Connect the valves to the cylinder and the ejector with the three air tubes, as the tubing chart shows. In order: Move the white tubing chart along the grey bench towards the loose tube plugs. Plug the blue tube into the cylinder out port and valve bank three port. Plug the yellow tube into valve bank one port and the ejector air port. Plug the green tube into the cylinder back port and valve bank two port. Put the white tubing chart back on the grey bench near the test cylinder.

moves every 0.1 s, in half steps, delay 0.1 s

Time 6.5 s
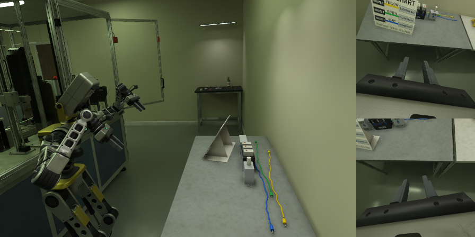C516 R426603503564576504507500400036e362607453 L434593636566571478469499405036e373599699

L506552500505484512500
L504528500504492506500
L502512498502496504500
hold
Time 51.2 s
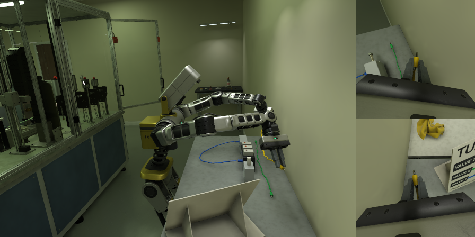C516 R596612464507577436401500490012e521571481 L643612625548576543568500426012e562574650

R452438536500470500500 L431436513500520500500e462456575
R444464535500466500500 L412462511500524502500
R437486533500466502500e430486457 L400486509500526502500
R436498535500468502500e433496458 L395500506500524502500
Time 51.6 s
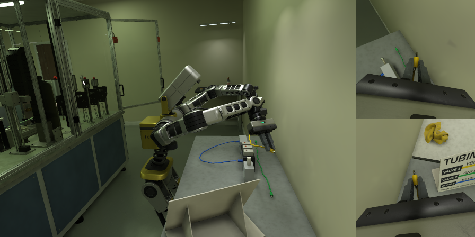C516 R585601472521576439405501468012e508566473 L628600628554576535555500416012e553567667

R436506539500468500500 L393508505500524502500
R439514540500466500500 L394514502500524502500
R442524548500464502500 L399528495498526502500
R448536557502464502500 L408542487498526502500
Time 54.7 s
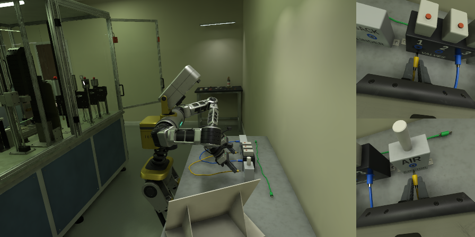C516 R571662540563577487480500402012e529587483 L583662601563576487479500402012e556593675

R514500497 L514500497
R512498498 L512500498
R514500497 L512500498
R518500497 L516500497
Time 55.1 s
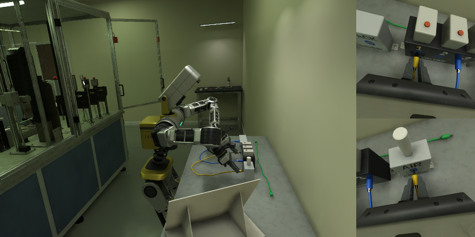C516 R574662539563577487480500402012e529587483 L586662601563576486479500402012e556593675

R524500495500500498500 L524500495e503492495
R527500495 L529500494
R529498494 L529500494
R529500494 L530500496
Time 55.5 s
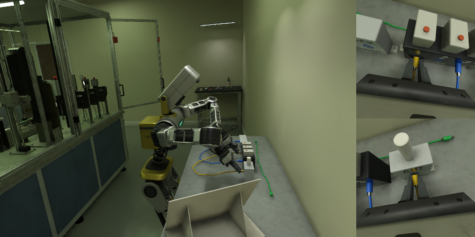C516 R576662539562578488481500402012e529588483 L588662600562577487479500402012e557592674

R524500495 L522500496
R510500498e500494500 L512500500
R504500499 L504500501
R502500500
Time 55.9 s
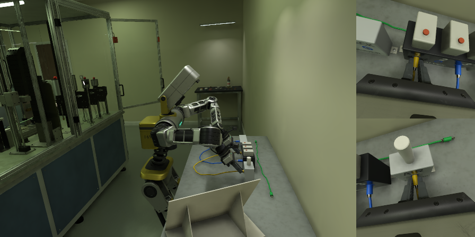C516 R577662539562577488481500402012e529587483 L589662600562577487479500402012e557592674

hold
hold
R498500500500502498500 L500498500500496498500
R494500501 L496498503500492498500
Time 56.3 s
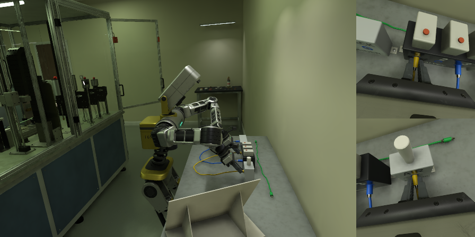C516 R577662539563577487480500402012e529587483 L589662600563577487479500402012e557592674

R494498499500502500500
L496498503
L496498503500498500500
hold
R494500499500502500524 L494498503500498500524
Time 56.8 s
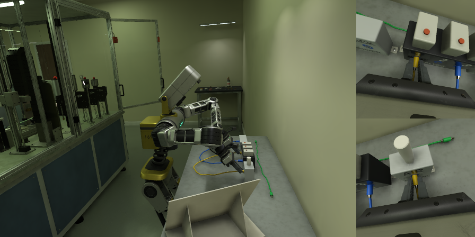C516 R577662539563577487480500402012e529587483 L589662600563577488482500402012e557593674

hold
R496498501
L500502500
hold
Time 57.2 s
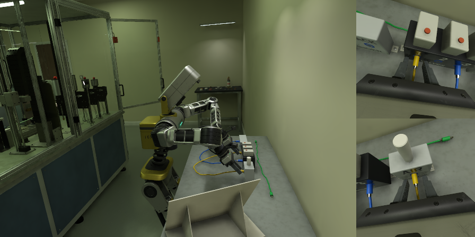C516 R576662539563577487479500402036e529587483 L589662601563576488482500402036e557593674

hold
hold
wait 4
R488482502 L488480500
R476460505 L476458505e491472508
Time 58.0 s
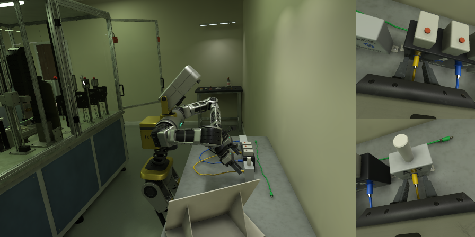C516 R576662539563577487479500402036e529587483 L588662600563577489482500402036e557592674

R472438501500502500500 L476440515500496500500
R477428498500506500500e481452496 L485436525500490500500
R494430489500518500500 L509448537500480500500
R512434477500530500500 L532462549500468500500
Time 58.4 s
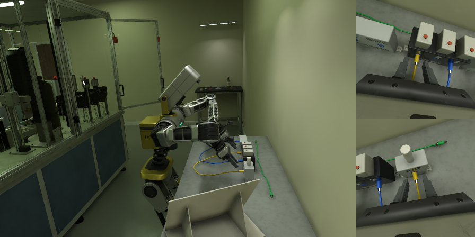C516 R571648539563576485476500403036e525578482 L584649604564576491487500401036e553586678

R526442468500536500500 L548470556500462500500
R534450465500538500500 L552472557500462500500e489488508
R532462465500538500500 L552472559502462500500e491486508
R530474468498536500500 L552474559502462500500e493490507
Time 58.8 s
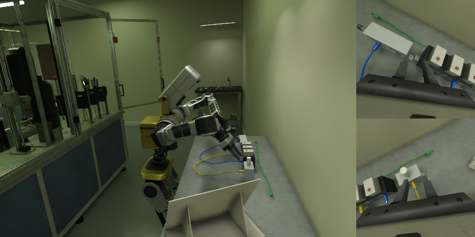C516 R576637532556577469451501413036e525573484 L594643616564576509514499401036e551583681

R528484468498536500500 L552478559500462500500e496494503
R526492468500536500500 L552484557500462500500e500494498
R526498468500536500500 L550490558500462500500
R526500468500536500500 L550494556502464500500
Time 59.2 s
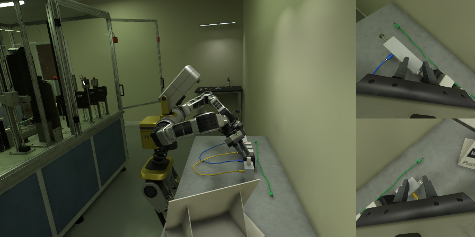C516 R582634525546577455430500429036e528573488 L605639629558577526541500409036e550582681

R529498470500536500500e517500523 L550500558500464500500
R527500470500536500500 L550508558500462500500
R527500470500536500500 L550514558500462500500
R526502468500538500500 L550520556502464500500
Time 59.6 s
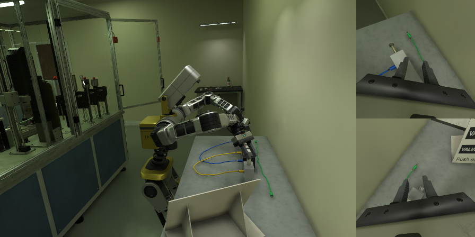C516 R588634519532577444413500450036e531574492 L616639641549577541565500424036e553584678

R527504470500536500500 L548526558502462498500
R523506473498536498500 L548534556500462498500
R522510475498536500500 L548536556500464500500
R522514477500536500500 L547538554500464500500
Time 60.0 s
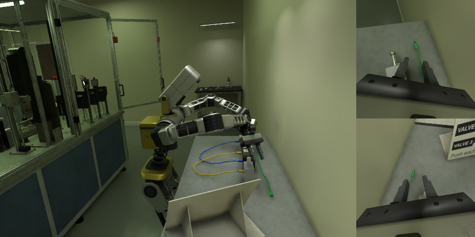C516 R593635513515576437403500476036e536578498 L627646653535577553584500445036e558589672

R527528472500536500500 L549538554500464500500
R532546467500536498500 L547540552500464498500
R532566467500536498500 L541544545502468498500
R529578470500534500500 L533548534502476500500
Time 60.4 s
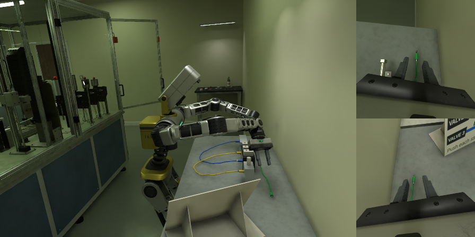C516 R599642506498577436400500503036e541587506 L636654665519577561595500470036e563597660

R524582477500530500500 L518546519500486500500
R519578482500522498500 L507540507
R511562492500512498500 L500524500
R504546497 L500510498
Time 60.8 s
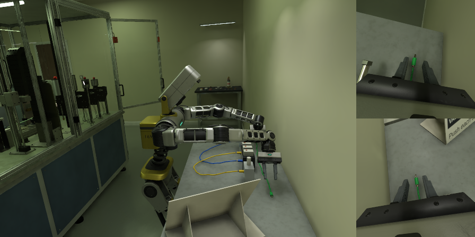C516 R604659502485577438403500524036e545602517 L640663669514577563598500479036e565603654

R502526500
R502510500
hold
hold
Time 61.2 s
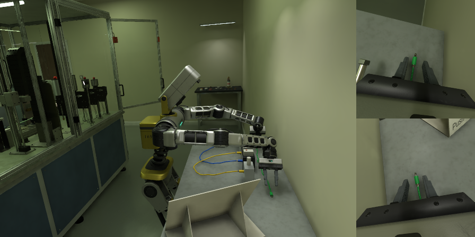C516 R604664502485577438403500524036e545604518 L640664668514577563598500478036e565604654

hold
R497518493500498500500 L502518510
R495536485 L505536517
R495540485 L505540513
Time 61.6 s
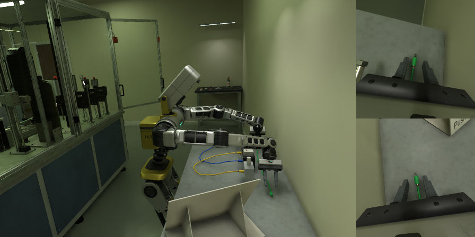C516 R603667500485577438403500523036e545605516 L640667670514577563598500478036e565606653

R498532492 L503532507
R499528496 L501526504
R500524500 L500524502
R500514500 L500516500
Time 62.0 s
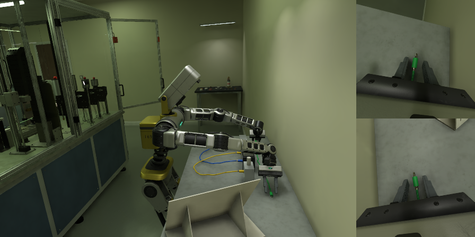C516 R603674499485577438403500523036e544610518 L641673671514577563598500478036e565610650

hold
hold
L500500500500498500500
hold
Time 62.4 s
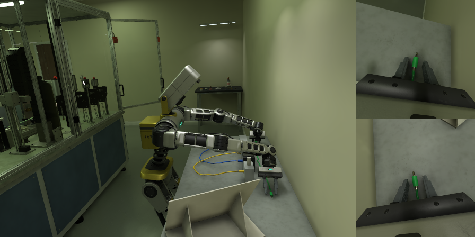C516 R603674499485577438403500523036e544610518 L641674671514577563598500479036e565611650

hold
R500500500500500500464 L500500500500500500464
hold
hold
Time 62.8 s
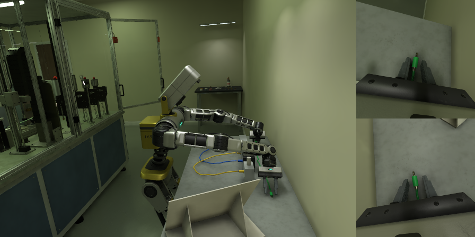C516 R603674499485577438403500523013e544610518 L641674671514577563598500479012e565611649

hold
hold
hold
R501476504 L499476496
R501448506 L499448494
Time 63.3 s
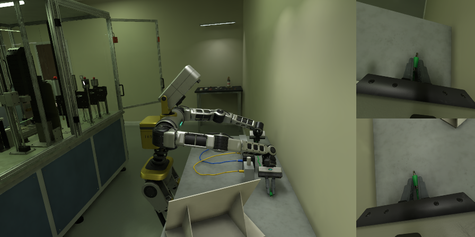C516 R603674499485577438403500523012e544609517 L641674671514577563598500479012e565610650

R500424508 L497424493
R498412511500498500500 L494414491500502500500
R494402509500492500500 L491404494500506500500
R487398509500488500500 L485398497500512500500e481428551
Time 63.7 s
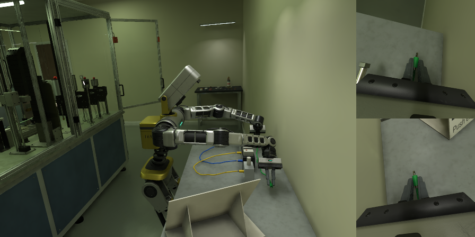C516 R603657501487577437402500521012e544596511 L640657669515576563597500477012e564598658

R481394508500484500500 L480392500500516500500
R479392508500482502500 L478392500500518502500
R477392509500482502500 L476392501498518502500
R478392510500482500500e470420481 L476394501500518500500
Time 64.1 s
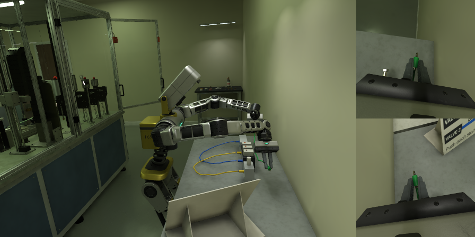C516 R599634503494577436400500509012e539581503 L635634669522576561594500466012e558584669

R476392511500480500500e464410491 L472394501500518500500
R470398514500480502500e458412496 L467400500500520502500
R463420519502476502500e457430486 L457420498497524505500
R458444526507472503500 L448442496495526505500
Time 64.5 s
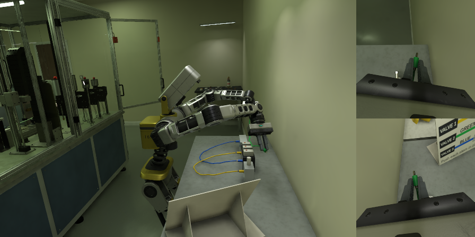C516 R593612506504577436400500494012e530563500 L629612669531577556588500452012e550575678

R457468531511470506500 L446466496491530508500
R459484532516468507500 L446484496490532512500
R458496535516466507500 L444498495489532514500
R454504537516464507500 L440504493488534512500
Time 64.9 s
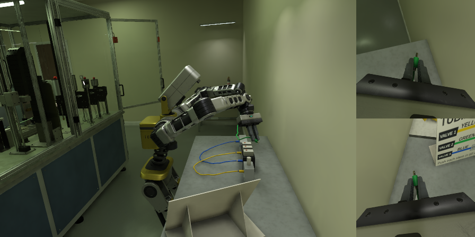C516 R584606512515582446404498470012e522559492 L617606668537582544575502433012e540576689

R455510541515464505500 L439510489486534513500
R457514543515466505500 L442518487488534512500
R463522548513466506500 L448526482490532510500
R468530557511466504500 L449532477491532506500
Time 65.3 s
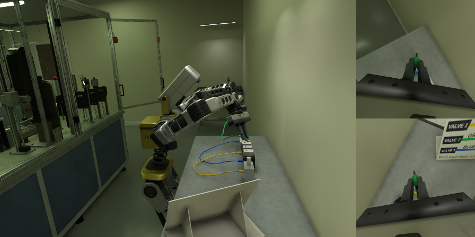C516 R575608521525588460416500446012e517560486 L604609666539588527555501417012e531582698

R475544572504468499500 L453542470496532501500
R486556584497470494500e529500533 L459554465499530494500
R495564589494470491500e542506549 L468564459500528492500
R501568589494470491500e551520551 L475568456502528489500
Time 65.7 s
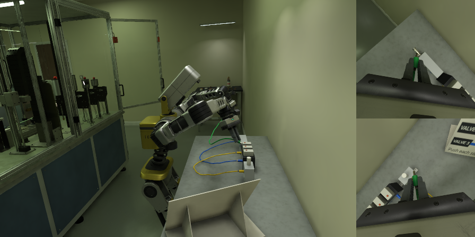C516 R571618537535588468431501428012e523561491 L595619659545588515535498406012e524589704

R505570589496470491500 L478568451502528489500
R507568588496472491500 L478568451500528490500
R505568589496472491500 L477568454500528490500
R503568589496472491500 L477568454502528489500
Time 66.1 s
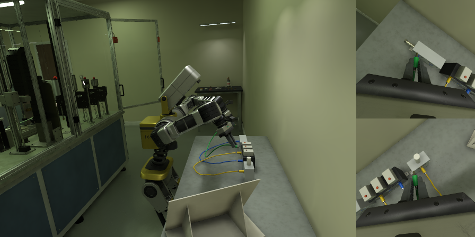C516 R571633556547584473448502415012e534566505 L590633649554584506515498401012e521594706

R503568589494470491500 L476568452502528489500
R503568589494470491500 L476568452500528490500
R503566589496472491500 L477566454500528490500
R506564582496474491500e519536578 L479564455500526492500e513504491
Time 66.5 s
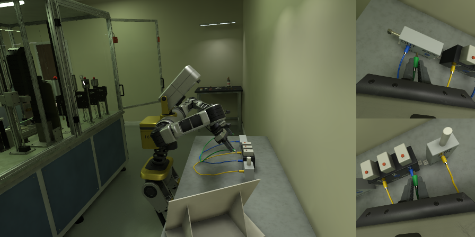C516 R572648576557580481467501406012e541575523 L585648639561579495494499400012e521597706

R514556562497478494500 L493556463501520494500
R521548537497486496500 L509546472501514494500
R527536513500494498500 L519538482
R527526501 L525526491
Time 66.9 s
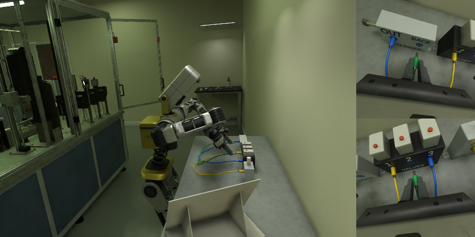C516 R575660587563577487480500402012e543581532 L585659631563576488480500402012e527598703

R520514496 L518514497
L508506498
R502500498
hold
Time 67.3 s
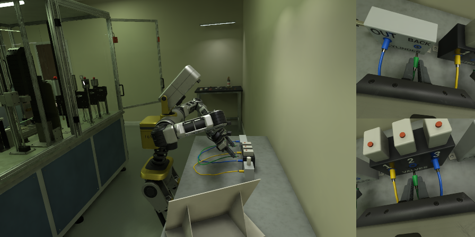C516 R579662587563577488481500402012e544583532 L588662631563576488480500402012e530598702

hold
R500500500
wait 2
R510500498500498500500 L510500500500504500500
R518500497 L520498500500506500500
R520500496500498500500 L520498498
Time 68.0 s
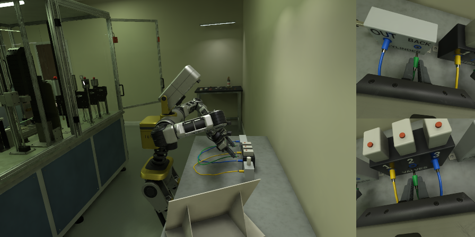C516 R580662586563577488481500402012e544583531 L589662631563576487479500402012e530597702

R514500497 L516500497500502500500
R512500498 L511502496
R512500498 L512500498
R516500497 L518500497
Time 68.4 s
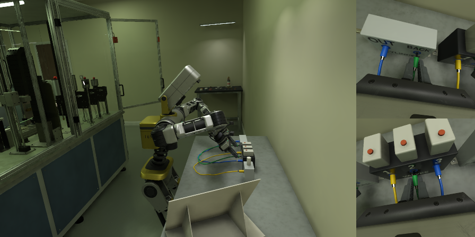C516 R583662586563577488482500402012e544584530 L592662630563577486477500403012e531597701

R524500495 L526500495
R529500494 L529500494
R529500494 L529500494
R529500494 L529502494
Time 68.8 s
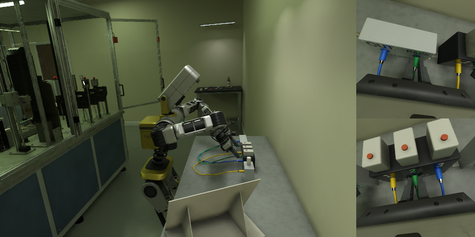C516 R585662586562577488482500402012e544584530 L595662630562577486478500403012e534597699

R524500495 L520502496
R512500498 L512500498
R504500499 L506500499
R502500500 L504500499
